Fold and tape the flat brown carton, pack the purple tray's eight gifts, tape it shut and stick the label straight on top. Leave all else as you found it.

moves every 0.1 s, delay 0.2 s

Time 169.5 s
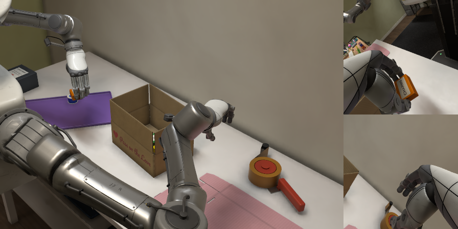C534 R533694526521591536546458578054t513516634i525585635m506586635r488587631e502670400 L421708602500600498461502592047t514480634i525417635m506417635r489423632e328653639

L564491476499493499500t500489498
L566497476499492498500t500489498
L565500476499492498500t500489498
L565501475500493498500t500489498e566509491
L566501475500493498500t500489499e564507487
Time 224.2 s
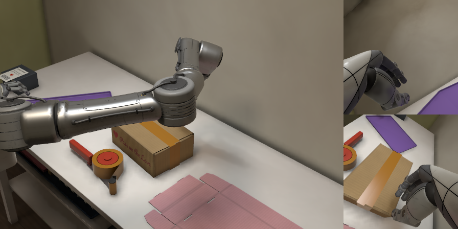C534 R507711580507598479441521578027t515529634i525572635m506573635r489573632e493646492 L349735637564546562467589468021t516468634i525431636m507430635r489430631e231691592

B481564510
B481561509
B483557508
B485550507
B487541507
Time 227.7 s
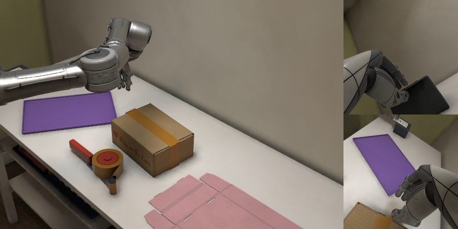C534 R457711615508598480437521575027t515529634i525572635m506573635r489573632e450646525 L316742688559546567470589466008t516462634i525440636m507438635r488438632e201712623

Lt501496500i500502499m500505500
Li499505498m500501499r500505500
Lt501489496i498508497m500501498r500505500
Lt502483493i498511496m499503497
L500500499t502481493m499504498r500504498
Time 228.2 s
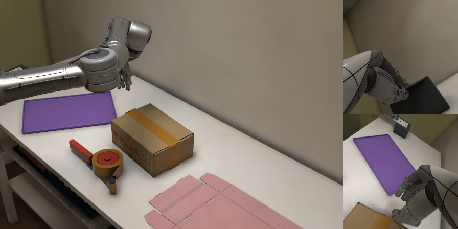C534 R457711615508598480437521575027t515529634i525572635m506573635r489573632e450646525 L316742688559545567470589466002t517461635i525444636m507442635r488445632e201712623

Lt501483494r500505498
L499500498t501484494i497510496m500502500
L495493494t501484494
L491482489t501484494r501505498
L487467484t501483494m500502499
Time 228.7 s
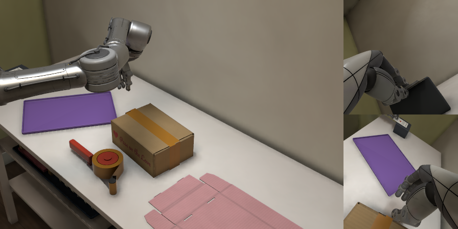C534 R457711615508598480437521575027t515529634i525572635m506573635r489573632e450646525 L316741688559545567470589466000t517459634i525446636m506444634r488447632e200711623

L488455483t501484494m500504498
L499455483t501484494
L512461483t501484494m500505497
L530473483500501500500t500484494e515521503
L544482482499502501500t500484494e530535511
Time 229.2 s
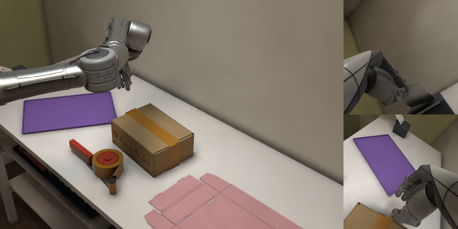C534 R456710615508598480437521575027t515529634i525572635m506573635r489573632e450646525 L313723680559546566469589466000t517458634i524448635m507443635r489451630e193704619

L552487481499502501500t500484495i499507498e541542516
L553489481499502501500t500484495e547541519
L554490480499503501500t500484495e553537521
L554490480499503501500t500486494i497509496m499506497e556533521
L554490481499503501500t500486494e560529520
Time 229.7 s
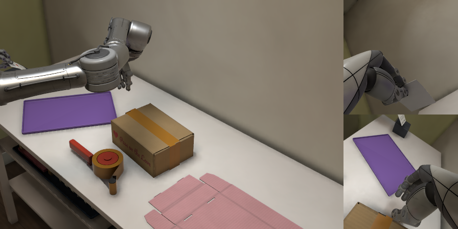C534 R457711616508598480437521575027t515529634i525572635m506573635r489573632e450646525 L337715671560548564467587465000t517457634i526446636m507443634r489451630e214724627

L554490481499502501500t499486495e563526518
L554490481499502501500t499486495e565522515
L554490481499503502500t499486495e566518512
L553490481498503502500t499486495e566514509
L553489480498503501500t499486495e566510506
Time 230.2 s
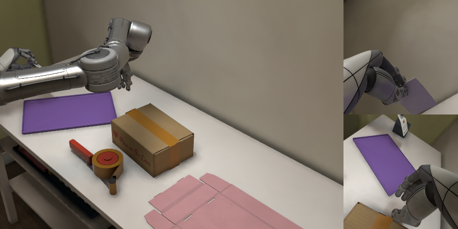C534 R457711615508598480437521575027t515529634i525572635m506573635r489573632e450646525 L366711661561551561464586465000t517456634i525445636m506443634r489451630e247737634

L553489481499502501500t499487495e565506503
L553490481499502501500t499487495e563502501
L553490482498503501500t499487495e561498499
L553490482498503501500t499487495e559495497
L552490482499502501500t498487495e557493495
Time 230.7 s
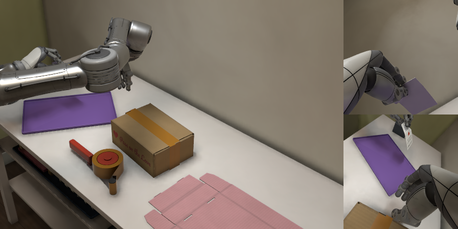C534 R457711615508598480437521575027t515529634i525572635m506573635r489573632e450646525 L395706651562554557460584464000t517456634i525445636m506443634r489451630e281740635

L552490482499502501500t498487495e555490493
L552490482498502501500t498487495e553485494
L549490483498502501500t498487495e548477505
L530494490t498487495e529481510
L509497498t498487495m500507496
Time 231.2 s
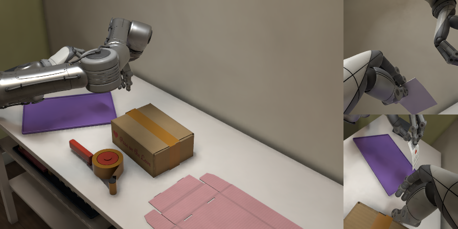C534 R457711615508598480437521575027t515529634i525572635m506573635r489573632e450646524 L426701640563557553456582464000t517456634i525446636m506444634r489451630e310733633

Lt498487495
Lt498487495
Lt498487495m499506497
Lt498487495
L499500502t497487495i498509497
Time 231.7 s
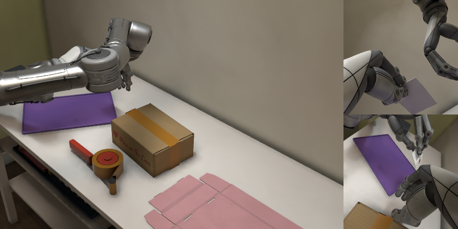C534 R457711615508598480437521575027t515529634i525572635m506573635r489573632e450646524 L428700639563557553456582463000t517457633i525446636m507444634r489451630e312731634

L498500502t497487495
L497499502t497487495
Lt497487495
L498499500t497486495
Lt497486495m500506497
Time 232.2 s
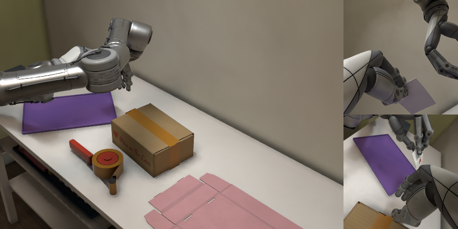C534 R457711615508598480437521575027t515529634i525572635m506573635r489573632e450646524 L428701640563557552456582463000t517457634i526446636m506444634r489451630e312731634

Lt497486495 B500498500
Lt497486495 B500490500
Lt497486495 B500479501
Lt497486495 B500467501
Lt497486495 B500456501
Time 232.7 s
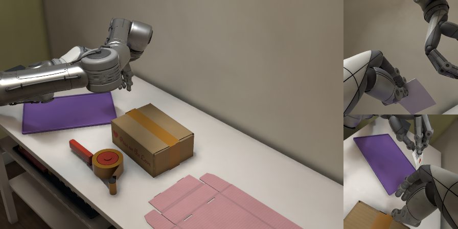C534 R459710613509597479437521575027t515529634i525572635m506573635r489573632e453646522 L430701638563557552456582463000t517457634i526446636m507444634r489451630e315731632

Lt497486495 B501447501
Lt497486495 B501441502
Lt497486495 B500437502
Lt497486495 B500434502
Lt496486495 B501434501
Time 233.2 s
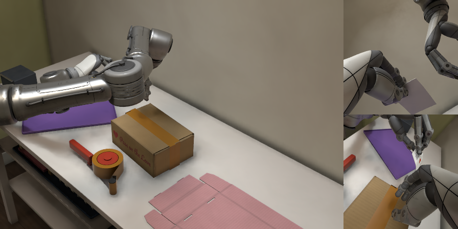C534 R479711594508598480436521574027t515529634i525572635m506573635r489573632e473646503 L450701618563557553456582463000t517457634i526446636m507444634r489451630e334731612

Lt496486495 B501437501
Lt496486495 B500442501
Lt496486495 B500449501
Lt496486495 B500457501
Lt496486495m499507496 B500467501
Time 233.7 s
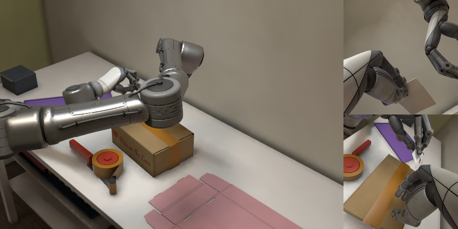C534 R503711570508598480436520574027t515529634i525572635m506573635r489573632e495646481 L474701595562557553456582463000t517457634i526446636m507444634r489451630e356731590

Lt496486495 B500479501
Lt496486495
Lt496486495
Lt496486495
Lt496486495
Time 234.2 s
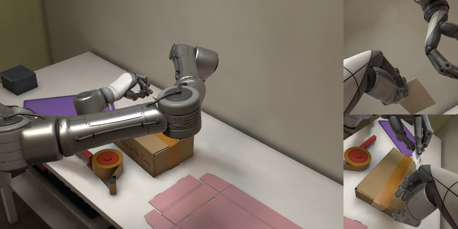C534 R508711565508598480436521574027t515529634i525572635m506573635r489573632e502646475 L479701590562557553456582463000t517457634i526446636m506444634r489451630e362731583

Lt496486495
Lt496486495
Lt496486495
Lt495486495
Lt495486495
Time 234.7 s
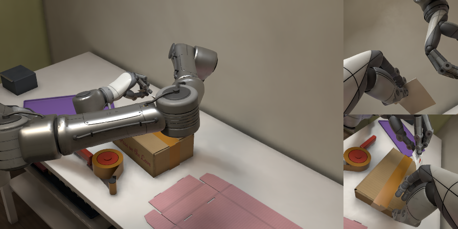C534 R508711565508598480436521574027t515529634i525572635m506573635r489573632e502646474 L479701590562557553456582463000t517457634i526446636m506444634r489451630e362731583

Lt495486495
Lt495486495
L499505498t495486495
L500515494500501500500t495486495
L501522492t495486495
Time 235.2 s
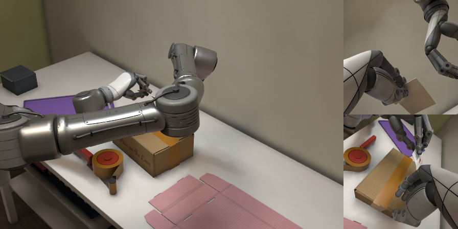C534 R507711565508598480436521574027t515529634i525572635m506573635r489573632e502646475 L479702589562557553456582463000t517457634i526446636m506444634r489451630e362731582

L502525491499501501500t495486495m500506497
L501525491t495486495e495506495
L498524491499501501500t495486495
R493501508 L494523491t494486495
R483504522 L490523491500501500500t494486495
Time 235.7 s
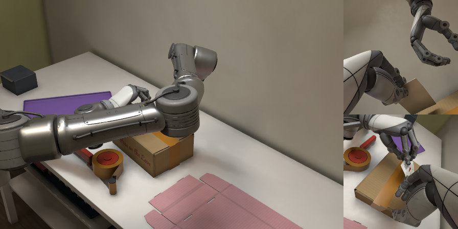C534 R507711565508598480436521574027t515529634i525572635m506573635r489573632e502646475 L479714585562559552455581463000t517457634i526446636m506444634r489451630e359735579

R476506533500501500500 L488523491t494486495
R473507537 L487523492t494486495
R474507537e486505537 L490518494t494486495e490504497
R474507536 L495509496t494486495
R480505528500501500500 Lt494486495
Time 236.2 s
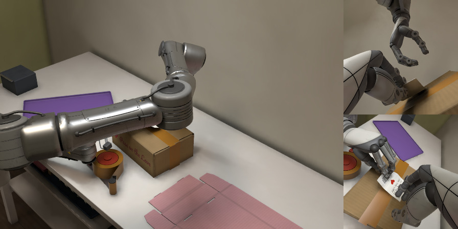C534 R497714581508598479436521574027t515529634i525572635m506573635r489573632e498649489 L475726581563559551454581463000t517457634i526446636m506444634r489451630e352740575

R489502513 Lt494486495
R497499502 Lt494486495
Lt494486495
Lt494486495
Lt494486495
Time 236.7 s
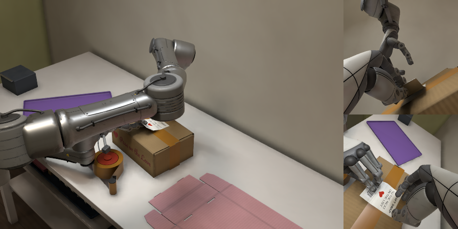C534 R492716589508598479437521575027t515529634i525572635m506573635r489573632e494650496 L474727580563559551454581463000t517457634i526446636m506444634r489451630e351740575

Lt494486495
R498499501 Lt494486495
Lt494486495
Lt494486495
Lt494486495
